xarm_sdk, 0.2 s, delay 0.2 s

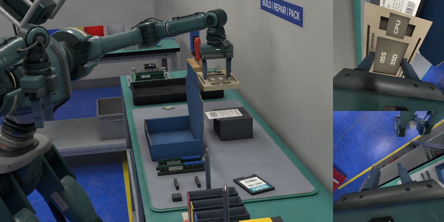R 285 -297 249, -1 0 -100, -17 99 0, 48. L 504 423 178, -2 0 -100, -88 -48 1, 70. Base. Camera 1108 -1385 684, -39 87 -31, 92 39 -6
right.set_servo_cartesian([284.9, -297.4, 249.0, 180.0, -0.4, -170.2])
right.set_gripper_position(368)
left.set_servo_cartesian([503.6, 423.1, 178.2, 179.2, 0.6, -61.2])
left.set_gripper_position(544)
base.move(0.0, 0.0, 0.0)

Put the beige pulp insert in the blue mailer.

right.set_servo_cartesian([284.8, -297.5, 249.0, 180.0, -0.3, -170.2])
left.set_servo_cartesian([503.6, 423.3, 178.3, 179.2, 0.6, -61.3])
left.set_gripper_position(510)
base.move(0.0, 0.0, 1.1)
